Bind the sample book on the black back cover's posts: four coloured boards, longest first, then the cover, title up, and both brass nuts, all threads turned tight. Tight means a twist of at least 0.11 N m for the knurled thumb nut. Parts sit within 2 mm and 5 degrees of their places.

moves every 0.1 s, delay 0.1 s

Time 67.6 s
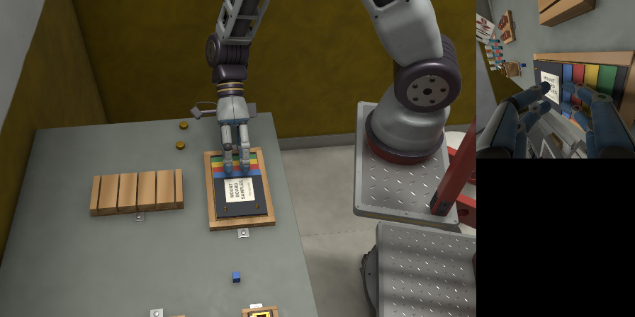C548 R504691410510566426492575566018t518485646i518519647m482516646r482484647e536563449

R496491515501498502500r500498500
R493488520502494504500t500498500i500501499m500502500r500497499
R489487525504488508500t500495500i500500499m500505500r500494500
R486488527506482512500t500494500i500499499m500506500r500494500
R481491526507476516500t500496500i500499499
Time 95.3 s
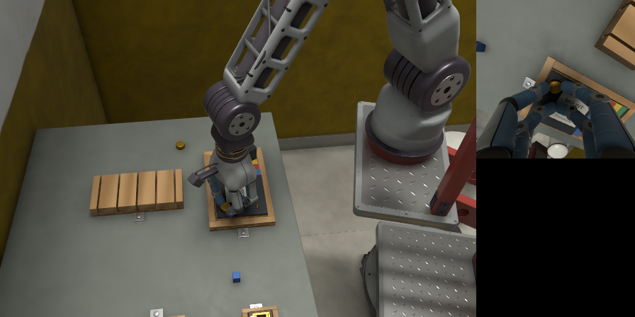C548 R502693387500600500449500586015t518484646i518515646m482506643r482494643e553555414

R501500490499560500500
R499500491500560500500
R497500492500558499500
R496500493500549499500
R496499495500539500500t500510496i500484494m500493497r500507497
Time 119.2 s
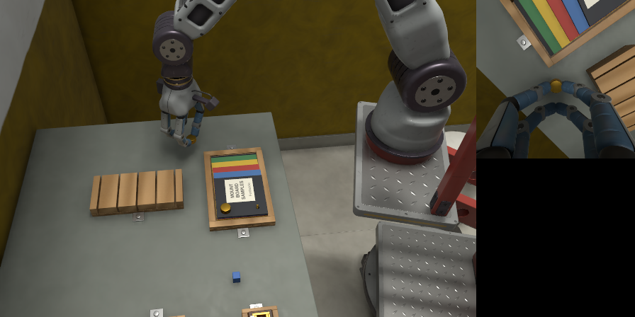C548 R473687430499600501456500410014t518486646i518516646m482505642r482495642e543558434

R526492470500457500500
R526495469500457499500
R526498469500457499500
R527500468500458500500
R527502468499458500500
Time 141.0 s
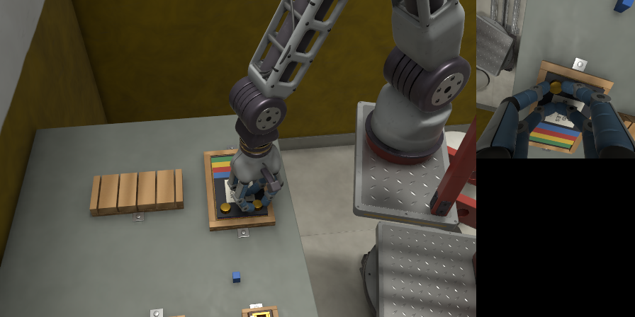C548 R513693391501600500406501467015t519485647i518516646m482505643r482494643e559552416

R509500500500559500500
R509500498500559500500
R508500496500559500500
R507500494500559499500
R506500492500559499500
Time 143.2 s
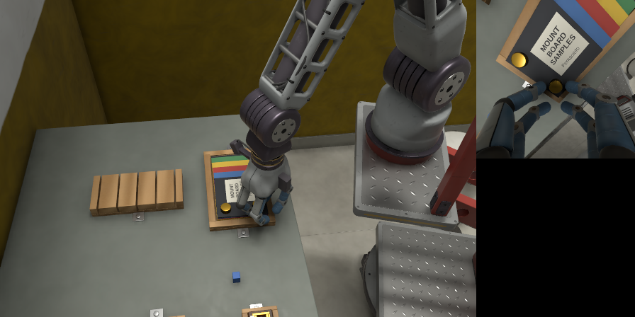C548 R518693384501600500569500573029t519478647i518523646m482517646r482483646e561552413

hold
hold
R502499502500485500500m500501500
R504499504500468500500
R504499507500455500500
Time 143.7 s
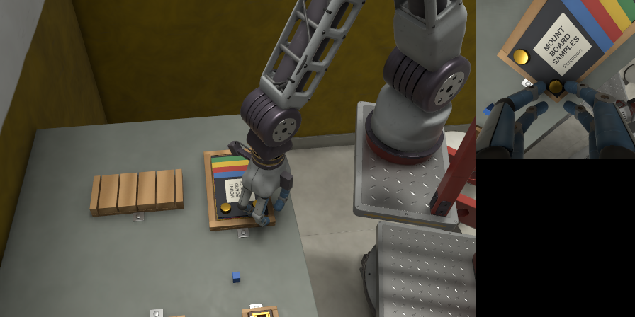C548 R518693384501600500557500582028t519478647i518522646m482521646r482479646e562551413

R503500508500446500500
R502500509499442500500
R500500509499441500500
R497500509500441501500
R495500508500440501500
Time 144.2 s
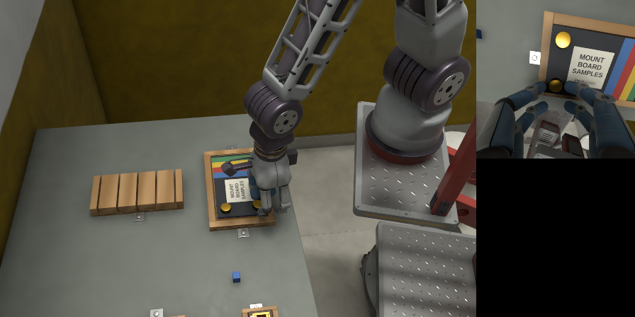C548 R519693389501600500461501592028t519478647i518522646m482521646r482479646e563550415

R493500507500440500500
R492500506500441500500
R491500504500441500500
R491500501500441500500
R491500499500441500500
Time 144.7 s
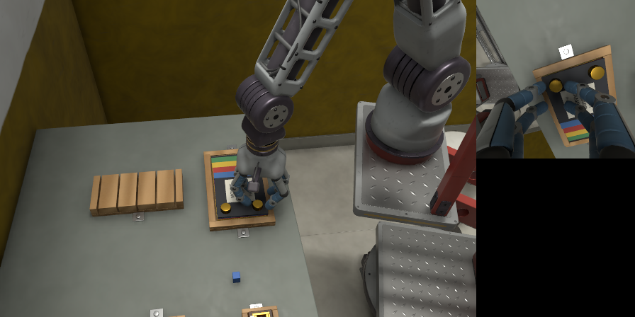C548 R515693391501600500400501506028t519478647i518522646m482521646r482479646e561551417

R492500498500441500500
R492500496499441500500
R493500494499441500500
R494500493500440501500
R496500491500440501500
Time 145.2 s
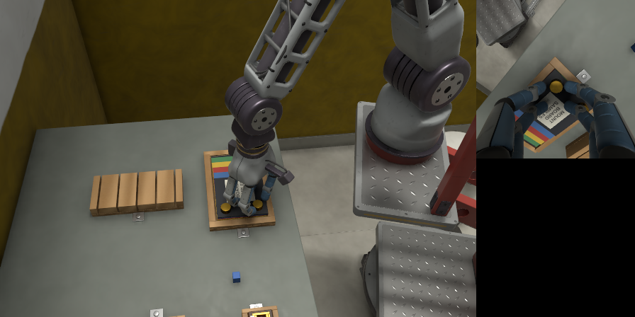C548 R511693389501600500449500414028t519478647i518522646m482521646r482479646e558552416

R499500491500441500500
R500500491500441500500
R502500491500441500500
R504500491499441500500
R506500493499441500500
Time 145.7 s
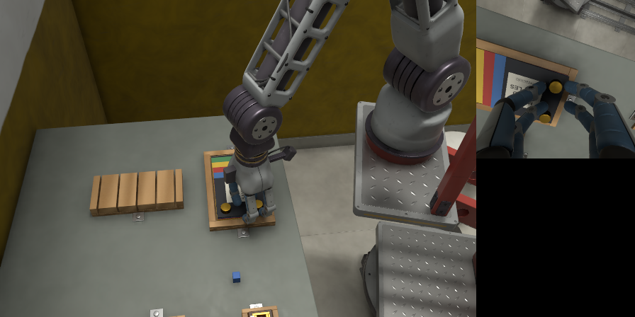C548 R511693385501600500553500415028t519478647i518522646m482521646r482479646e558553413

R507500494500441501500
R508500496500441501500
R509501498500442500500
R508501500500450500500
R506501501500461500500t500503500i500499500m500499500r500501500
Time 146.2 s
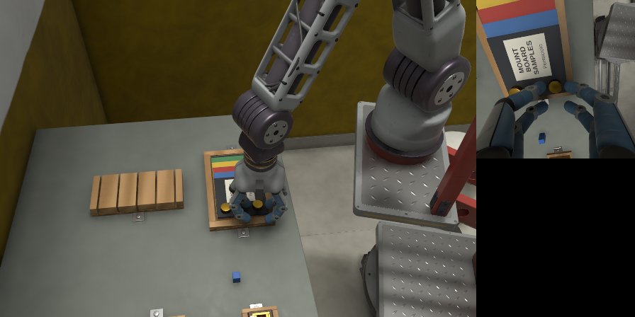C548 R515693382500600500600500497028t519478647i518522646m482521646r482479646e560552412

R503500501500478500500t500506500i500495500m500495500r500505500
R501500500
Rt500506500i500495500m500495500r500505500
Rt500501499i500495500m500495500r500505500
Rt500504498i500497499m500497499r500503499
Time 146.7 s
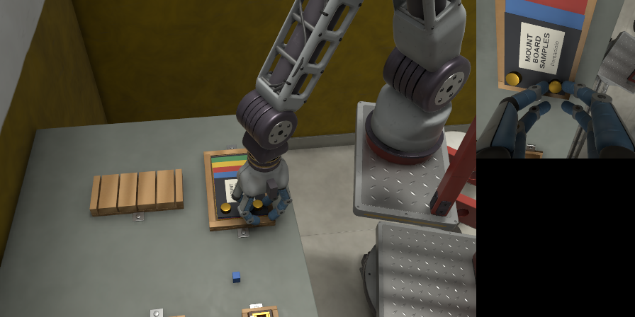C548 R516693383500600500594500533018t519483647i518517647m482516646r482484646e561552412

Rt500509496i500489496m500491496r500509496
Rt500514494i500483492m500485493r500515493
Rt500515494i500481492m500485493r500515493
Rt500515494
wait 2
R498500499500515500500
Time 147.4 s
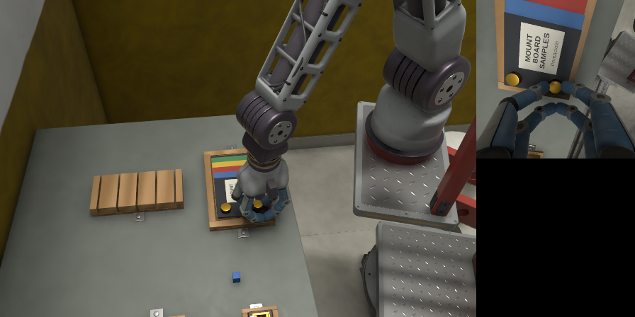C548 R516693383500600500594500533015t519484646i518516646m482506642r482494642e560552412

R495500499500531500500
R493500500500545500500
R492500502500554500500
R492500503500558500500
R492500505500559500500
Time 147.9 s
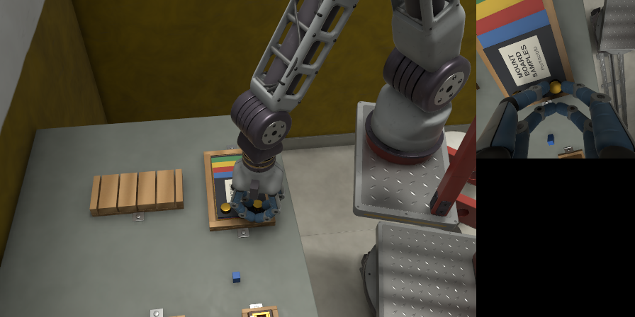C548 R513693383500600500596500473015t519485646i518516646m482506642r482494642e559553412

R493500507500559500500
R495500508500559500500
R497500508500559500500
R498500509500559500500i500480491
R500500509500559499500
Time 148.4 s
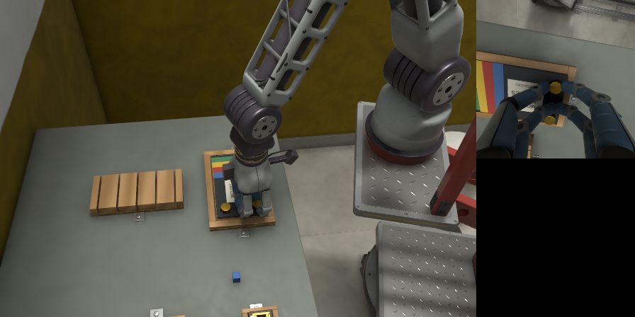C548 R510693386500600500520500402015t519485646i518516646m482506642r482494642e557553414

R503500509500559499500
R505500508500559500500
R507500507500559500500
R508500505500559500500
R509500504501559499500
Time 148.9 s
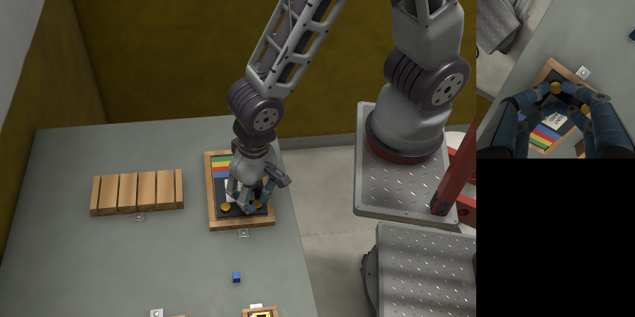C548 R512693390500600500422500437015t519485646i518516646m482506642r482494642e559552416

R509500502500559499500
R509500500500559500500
R509500497500559500500
R509500496500559499500
R507500494500559499500
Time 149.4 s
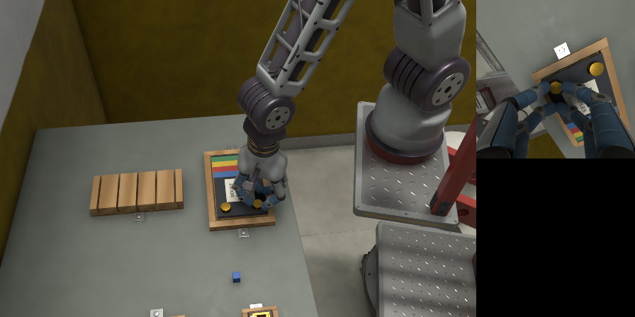C548 R517693391500600500409500540015t519485646i518516646m482506642r482494642e561551416

R506500492501559499500
R504500491500559500500
R503500491500559500500
R500500491500559500500
R498500491500558499500
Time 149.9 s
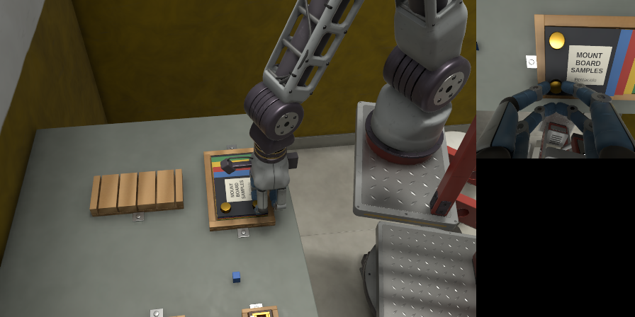C548 R519693387500600500494500600015t519485646i518516646m482506642r482494642e562551415

R497500493500550499500
R497500495500539500500t500510497i500484494m500494498r500506498
R498500497500522500500t500503499i500495498m500498499r500502499
R500499498500508500500t500500499i500501500m500501500r500499500
R500500499t500500499
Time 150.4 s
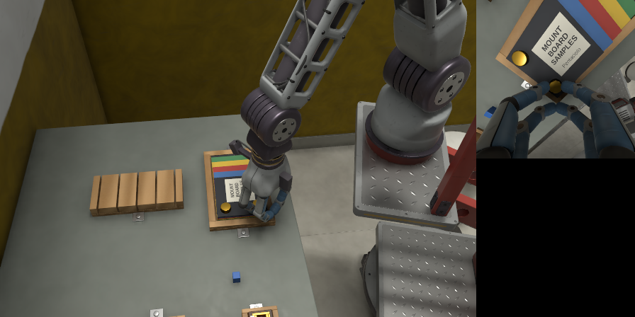C548 R518693384501600500567500574016t519484647i518516646m482506643r482494643e561552413

R500500500t500500499i500501500m500501500r500499500
Rt500499500m500501500r500499500
Rt500497500i500503500m500503500r500497500
Rt500496500i500504500m500504500r500496500
Rt500497500m500504500r500496500
Ri500501500m500507502r500492502
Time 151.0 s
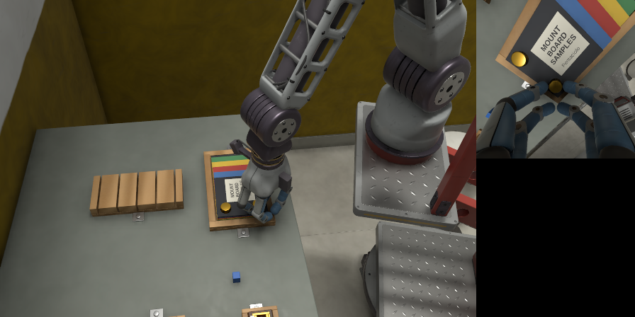C548 R518693384501600500568500574024t519480646i518520646m482510643r482491643e561552413

Rm500508503r500492503
Rm500508503r500492503
Rr500495502
Rm500503501r500497501
hold
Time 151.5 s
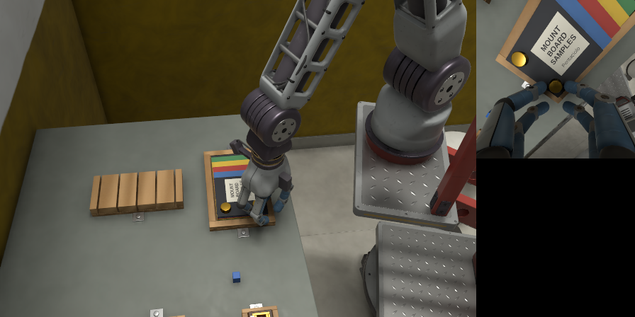C548 R518693384501600500568500574027t519479646i518522646m482520646r482480646e561552413

R500499500500497500500r500499500
R502497502500485500500r500499500
R504495505500471500500
R504496507500457500500m500501500
R503498508500448500500
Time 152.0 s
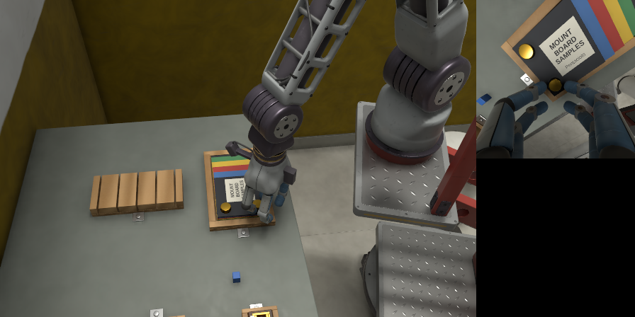C548 R519692385501600500543500590026t519479646i518521646m482521646r482479646e563551414

R501500509500443500500
R499500509500442500500
R497500508499443500500
R496500508499443500500
R494500507500442501500
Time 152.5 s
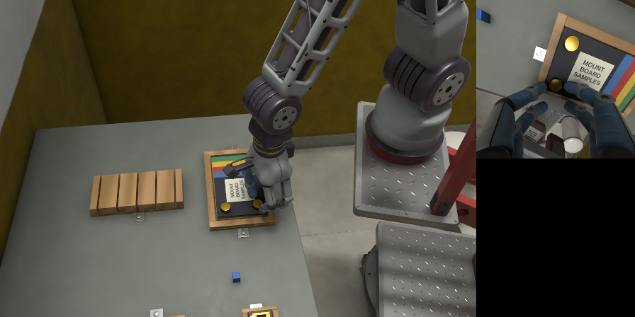C548 R519691390501600500443501582026t519479646i518521646m482522646r482479646e564550416

R493500506500442501500
R492500503500442500500
R491500502500442500500
R491500500500443500500
R491500498500443500500
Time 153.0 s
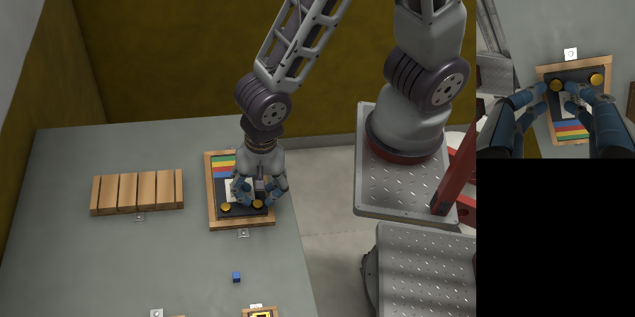C548 R514691392501600500401501489026t519479646i518521646m482522646r482479646e562550417

R492500496500442500500
R493500495500442501500
R494500493500442501500
R495500492500443500500
R497500492500443500500
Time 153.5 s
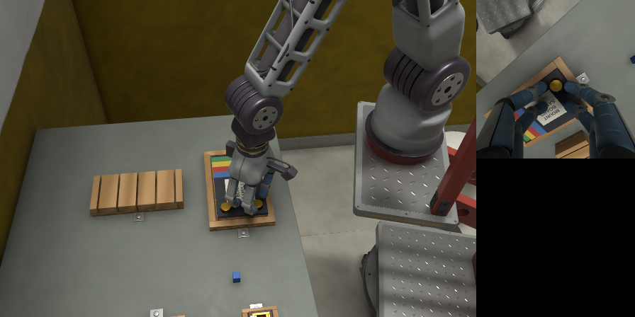C548 R511691389500600500461500408026t519479646i518521646m482522646r482479646e559552416

R500500491500442500500
R502500491500442500500
R503500491500443500500
R505500493499443500500
R506500494499444500500
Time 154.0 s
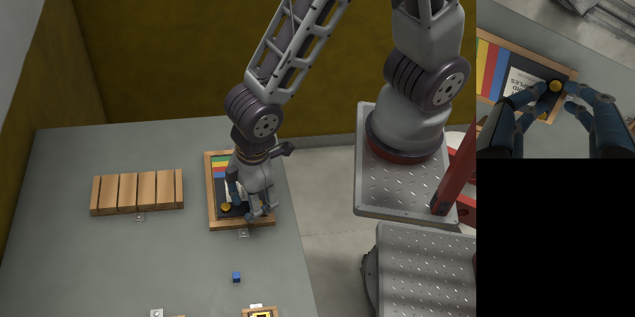C548 R511691384500600500562500421026t519479646i518521646m482522646r482479646e559552414

R506500496500451500500
R505500497500462500500t500501500i500499500m500499500r500501500
R503500499500479500500t500504500i500495500m500496500r500504500
R501500500500493500500
Rt500504500i500495500m500496500r500504500
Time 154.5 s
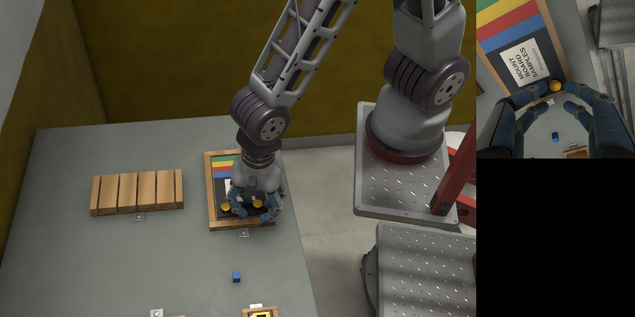C548 R514691383501600500597499477022t519481646i518519646m482520646r482481646e560552413

R500500500500500500500t500504500i500495500m500496500r500504500
Rt500504500i500495500m500496500r500504500
Rt500504500i500495500m500496500r500504500
Rt500499500i500500499m500496500r500505500
Ri500501500m500496500
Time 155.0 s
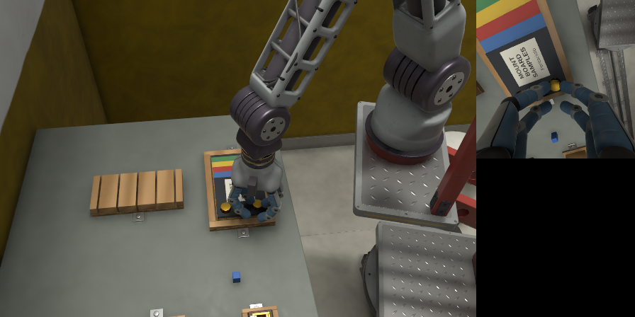C548 R514691383501600500597499477012t519486647i518514647m482514646r482486646e560552413

Rm500496500r500505500
Rm500496500r500505500
Rm500495500r500505500
Rm500495500r500505500
Rm500495500
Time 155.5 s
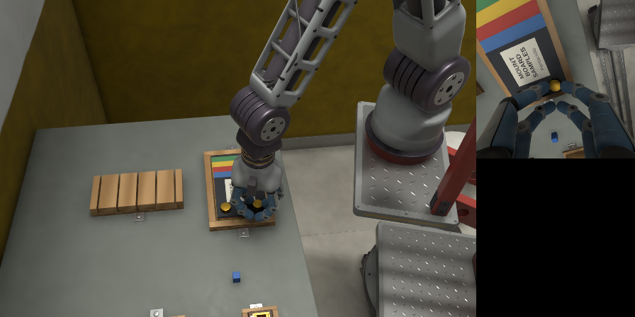C548 R514691383501600500597499477015t519484646i518515647m482508647r482493647e560552413

Rt500506498i500491496m500492496r500508496
hold
Ri500491497m500492496r500509496
Rt500503499i500492498r500509496
Rt500504499i500491497m500491496r500510495
Ri500490497m500489495r500511495
Rt500505498i500489495m500488494r500512494
R500502500t500506498i500487495m500487494r500513494
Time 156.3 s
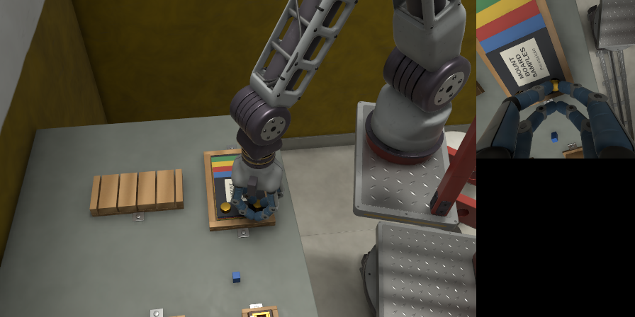C548 R514691383501600500597499477006t519490645i518511646m482506646r482495646e560552413

R499506498t500507497i500486494m500485493r500515493
R498509497500502500500i500485493m500484492r500516492
R496510498500514500500t500508496i500484492m500483491r500517491
R494509499499529500500t499509496i500482492m500482490r500518490
R492509502499544501500i500481492m500481490r500519489
R491509505499553501500t499510496i500480491m500480489r500520488
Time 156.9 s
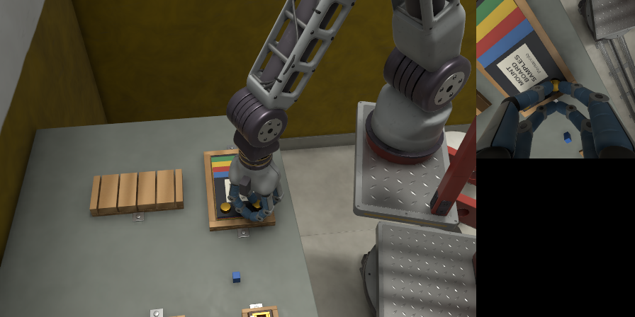C548 R512692383501600501587500450006t519490644i518512645m482506646r482495646e559553412

R491508507499557501500t500511496i500478491m500479489r500521488
R493508509499558501500t500512495i500477490m500477487r500522487
R495508510499559501500t500513494i500476489r500523486
R497509511499559501500t499514494i500475488m500475486r500524486
R500508511500558502500t499514493i500474487m500474484r500526484
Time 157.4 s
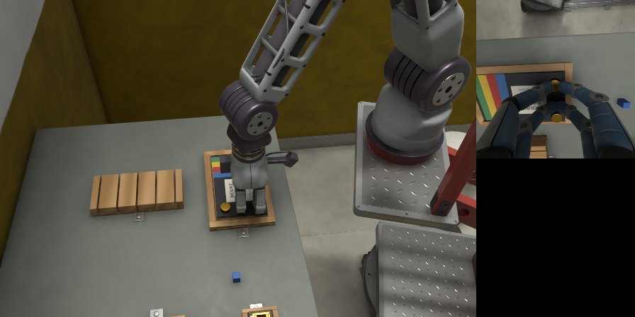C548 R510692387502600500499500400006t519490644i518512645m482506646r482496645e558553414

R502508512501558502500t499515493i500472486m500473484
R505509511501558501500t500516492i500471485m500472483r500528482
R507509510501558500500t500517492m500471482
R509508508501558500500t500518491i500469483m500470481r500530480
R511508506502559500500
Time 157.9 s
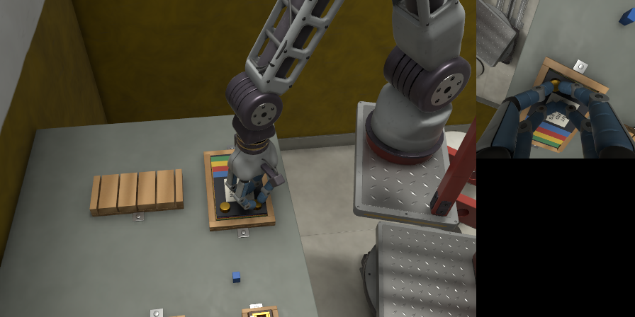C548 R512692391501600498412500452006t519490644i518512645m482505645r482496645e559551417

R512508504502559500500t500519490i500467482m500468479r500532479
R513508502502558499500t500520490i500466481m500468478r500533478
R513508499502558499500t499521489i500465480m500467477r500534477
R513508497502558498500t499522488i500464479m500466476r500534475
R512508495502558498500i500463477m500465474r500535474
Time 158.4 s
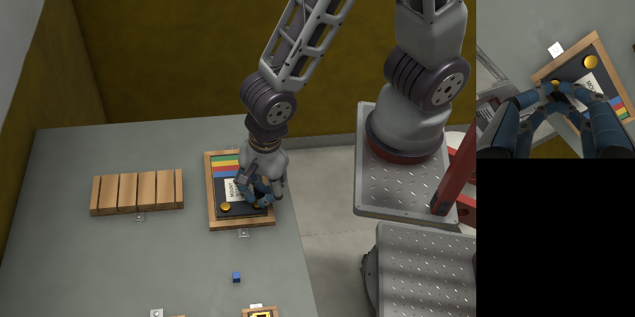C548 R517692391499600498416500554006t519490644i518512645m482505645r482496645e563550418

R511508493501558498500t500523487m500464474r500536473
R509508491501558498500t500524486i500462475m500463472r500537472
R507508490501558497500i500460475m500462472r500538471
R504508489500558497500
R502508489500557497500
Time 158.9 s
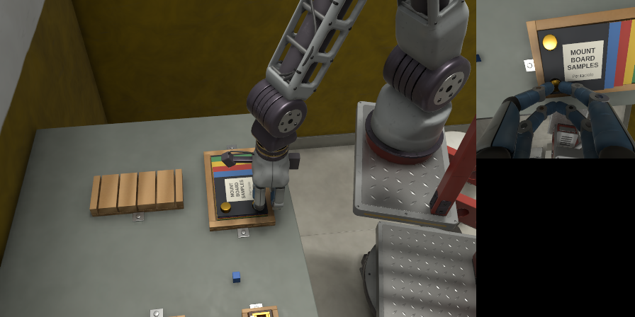C548 R519692387498600500507500600006t518491644i518512645m482505645r482496645e564550416

R500508490499549497500
R500508492499539498500
R501508495499522498500
R502508496499508498500
hold
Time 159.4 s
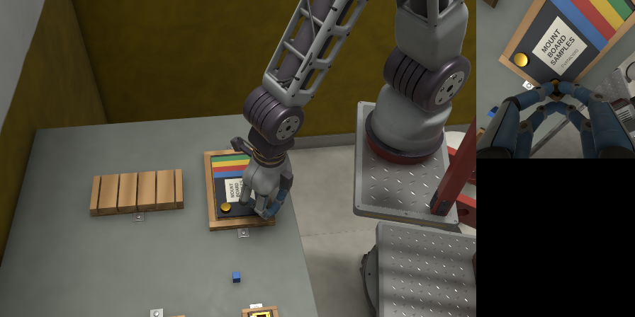C548 R518692384499600501568500574006t518490644i518512645m482505645r482496645e563551414

hold
R503507498i500461475m500463472r500537471
R503505498t501518491i500469483m500472481r500528481
R503501498t501505498i500487495m500492495r500507495
R503495498t501497502i500501501m500507501r500492501
R502486498498501500500t500492502i500507502m500512501r500487501
R501478499497500502500t500494502i500506502m500507501r500492501
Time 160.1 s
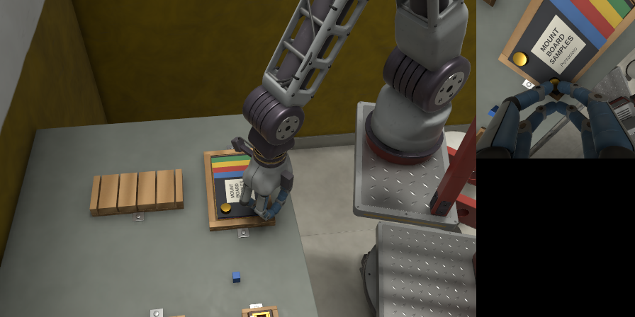C548 R519691384500600501568500573003t519490645i518509645m482507645r482494645e564550414

R501472501495500506500t500494501i500507501m500507501r500492501
R501468501494500510500t500495500i500507500m500507500r500492500
R502465501491500514500t500492500i500509500m500510500r500490500
R501465501489500516500t500490500i500511500m500512500r500489500
R502468502490500516500t500489500i500511500m500512500r500488500
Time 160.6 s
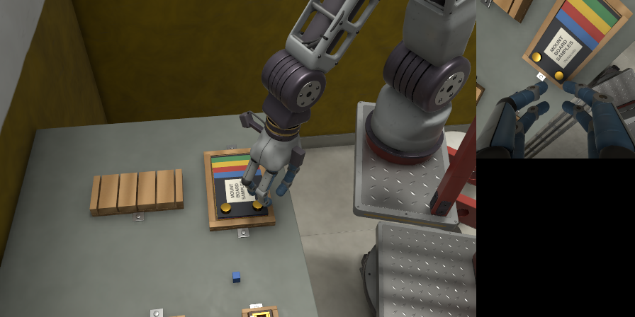C548 R519676383486598490567517572025t519479647i518520646m482520646r482480646e581544425

R501474501492500514500t500491500i500509500m500510500r500490500
R501482500494500510500i500506500
R501488500495500506500
hold
hold
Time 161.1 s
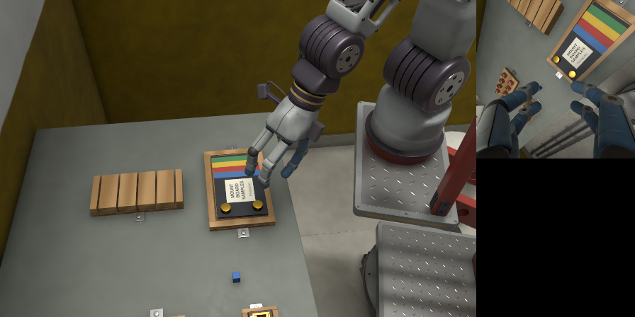C548 R519663383465591476561541568049t519467647i518532646m482533646r482467646e598541437

hold
hold
hold
hold
hold
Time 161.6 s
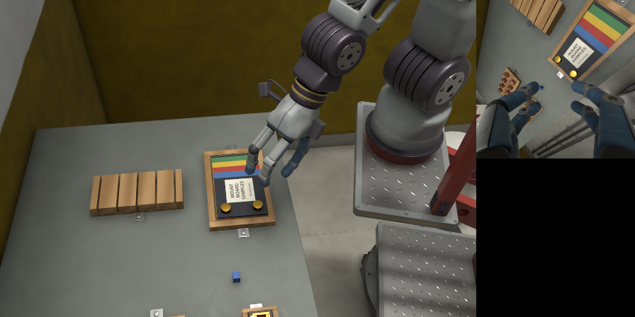C548 R519663383465590476560542568050t519467647i518533646m482533646r482467646e599541437

hold
hold
hold
hold
